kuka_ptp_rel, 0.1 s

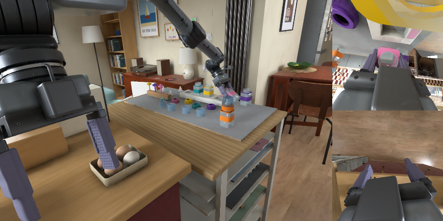R joints -12 -8 20 130 -12 -97 -10, 385 -342 279, 33 -9 -94, -2 -100 9, 94. L joints 33 25 105 48 40 -80 23, 297 679 79, 56 -17 -81, 30 95 0, 56. Torso joints 714. Base. Camera 588 -433 436, -52 77 -37, 84 53 -7

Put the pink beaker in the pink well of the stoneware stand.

L: PTP_REL {A1 -1.14, A2 -2.18, A3 -7.04, A4 4.14, A5 4.96, A6 -0.48, A7 1.22}
L: GRIP(45.6)
